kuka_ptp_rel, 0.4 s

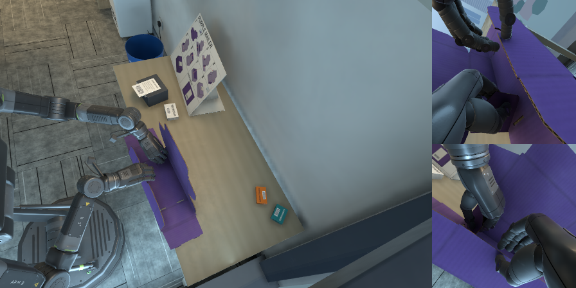R joints 18 13 -52 109 -24 -63 49, 453 16 851, 45 9 -89, 87 20 46, 12, tips 16 39 120, 21 62 123, 4 69 123, -12 73 122, -28 75 109. L joints 30 22 -32 87 54 -59 -62, 527 99 809, 41 1 -91, -18 98 -7, 0, tips 20 -52 118, 16 -62 125, 4 -57 124, -12 -51 120, -24 -54 109. Torso joints 325. Base. Camera 460 -434 1862, 27 44 -86, 94 -30 14

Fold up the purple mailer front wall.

R: PTP_REL {A1 3.96, A2 -2.09, A3 1.35, A4 -7.02, A5 6.76, A6 0.08, A7 -2.70}
R: GRIP(21.0)
R: SET_thumb({thumb_x -1.4, thumb_y -14.9, thumb_z 5.2})
R: SET_index({index_x 0.0, index_y 6.6, index_z 2.5})
R: SET_middle({middle_x 0.0, middle_y 2.6, middle_z 1.4})
R: SET_ring({ring_x 0.0, ring_y -5.9, ring_z 0.0})
R: SET_little({little_x 0.0, little_y -6.9, little_z 0.0})
L: PTP_REL {A1 -0.01, A2 0.01, A3 0.00, A4 0.05, A5 -0.02, A6 -0.01, A7 0.03}
L: GRIP(0.5)
